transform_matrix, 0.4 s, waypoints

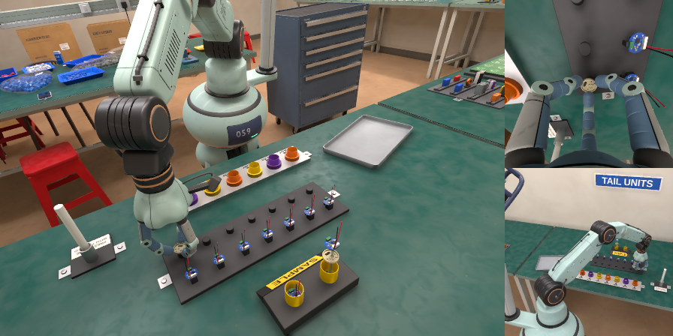R 470 -403 34, 1 -1 -100, 77 -64 1, 21, tips 0 -19 146, 16 9 147, -16 9 147. Base. Camera 853 -441 439, -72 40 -57, 54 84 -9
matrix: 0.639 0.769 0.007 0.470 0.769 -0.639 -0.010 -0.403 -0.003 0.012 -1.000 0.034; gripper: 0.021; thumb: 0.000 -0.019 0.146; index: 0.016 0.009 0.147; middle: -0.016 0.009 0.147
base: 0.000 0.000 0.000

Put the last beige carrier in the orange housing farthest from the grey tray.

matrix: 0.479 0.878 0.004 0.415 0.878 -0.479 -0.004 -0.399 -0.002 0.005 -1.000 0.058; gripper: 0.006; thumb: 0.000 -0.018 0.145; index: 0.013 0.008 0.145; middle: -0.013 0.008 0.146
